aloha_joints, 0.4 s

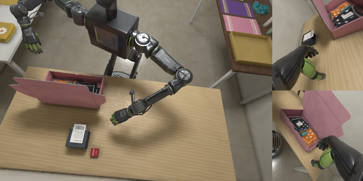R joints 95 110 -82 124 114 -70 -32, 299 -391 251, 0 -1 -100, 71 70 0, 50, tips 15 14 124, 21 79 125, 4 79 125, -12 80 122, -28 82 109. L joints 81 75 -94 109 96 -43 -21, 441 282 117, -1 0 -100, -65 76 1, 76, tips 15 -1 124, 21 -92 126, 4 -92 125, -13 -92 122, -28 -94 107. Torso joints 434. Base. Camera 669 399 1082, -42 -10 -90, -43 90 10
[1.408, 1.306, -1.646, 1.907, 1.678, -0.756, -0.359, 0.79, 0.015, -0.001, 0.124, 0.021, -0.092, 0.126, 0.004, -0.092, 0.125, -0.013, -0.092, 0.122, -0.028, -0.094, 0.107, 1.662, 1.916, -1.438, 2.157, 1.993, -1.214, -0.559, 0.52, 0.015, 0.014, 0.124, 0.021, 0.079, 0.125, 0.004, 0.079, 0.125, -0.012, 0.080, 0.122, -0.028, 0.082, 0.109, 0.434, 0.000, 0.000, 0.000]

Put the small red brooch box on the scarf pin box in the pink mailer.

[1.404, 1.209, -1.631, 1.763, 1.530, -0.716, -0.097, 0.79, 0.015, -0.001, 0.124, 0.021, -0.091, 0.125, 0.004, -0.092, 0.125, -0.013, -0.092, 0.122, -0.028, -0.094, 0.108, 1.662, 1.916, -1.438, 2.156, 1.993, -1.214, -0.560, 0.51, 0.015, 0.014, 0.124, 0.021, 0.079, 0.125, 0.004, 0.079, 0.125, -0.012, 0.080, 0.122, -0.028, 0.081, 0.110, 0.434, 0.000, 0.000, 0.000]
